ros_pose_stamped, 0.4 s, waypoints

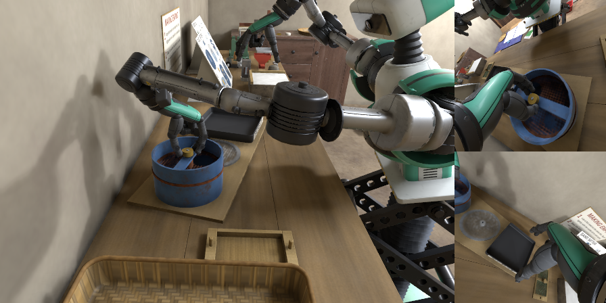R 474 -151 267, 0 0 -100, 100 0 0, 96, tips 15 -12 123, 24 105 124, 6 106 125, -10 40 67, -22 39 60. L 599 203 118, 1 0 -100, 74 67 1, 29, tips 14 -25 124, 24 -69 125, 6 -69 125, -10 -40 66, -22 -39 60. Base. Camera 391 866 486, 15 -87 -48, -98 -18 2
right_pose: {position: {x: 0.4739, y: -0.1512, z: 0.2667}, orientation: {x: -0.707, y: -0.707, z: 0.000, w: 0.001}}
right_gripper: {position: 0.0960}
right_thumb: {thumb_x: 0.0150, thumb_y: -0.0123, thumb_z: 0.1230}
right_index: {index_x: 0.0237, index_y: 0.1054, index_z: 0.1243}
right_middle: {middle_x: 0.0061, middle_y: 0.1063, middle_z: 0.1253}
right_ring: {ring_x: -0.0102, ring_y: 0.0405, ring_z: 0.0667}
right_little: {little_x: -0.0216, little_y: 0.0392, little_z: 0.0598}
left_pose: {position: {x: 0.5993, y: 0.2025, z: 0.1175}, orientation: {x: 0.406, y: 0.914, z: 0.002, w: 0.003}}
left_gripper: {position: 0.0292}
left_thumb: {thumb_x: 0.0144, thumb_y: -0.0248, thumb_z: 0.1239}
left_index: {index_x: 0.0237, index_y: -0.0692, index_z: 0.1252}
left_middle: {middle_x: 0.0062, middle_y: -0.0687, middle_z: 0.1250}
left_ring: {ring_x: -0.0099, ring_y: -0.0404, ring_z: 0.0659}
left_little: {little_x: -0.0217, little_y: -0.0389, little_z: 0.0597}
base: {forward: 0.0000, left: 0.0000, turn_left: 0.000}

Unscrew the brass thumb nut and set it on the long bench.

right_pose: {position: {x: 0.4734, y: -0.1510, z: 0.2668}, orientation: {x: -0.707, y: -0.707, z: 0.000, w: 0.000}}
right_thumb: {thumb_x: 0.0149, thumb_y: -0.0120, thumb_z: 0.1231}
right_index: {index_x: 0.0231, index_y: 0.1056, index_z: 0.1243}
right_middle: {middle_x: 0.0059, middle_y: 0.1063, middle_z: 0.1253}
right_ring: {ring_x: -0.0102, ring_y: 0.0405, ring_z: 0.0664}
right_little: {little_x: -0.0208, little_y: 0.0388, little_z: 0.0595}
left_pose: {position: {x: 0.6000, y: 0.2019, z: 0.1176}, orientation: {x: 0.384, y: 0.923, z: 0.002, w: 0.002}}
left_gripper: {position: 0.0217}
left_thumb: {thumb_x: 0.0147, thumb_y: -0.0243, thumb_z: 0.1241}
left_index: {index_x: 0.0237, index_y: -0.0625, index_z: 0.1252}
left_middle: {middle_x: 0.0062, middle_y: -0.0618, middle_z: 0.1250}
left_little: {little_x: -0.0215, little_y: -0.0389, little_z: 0.0598}
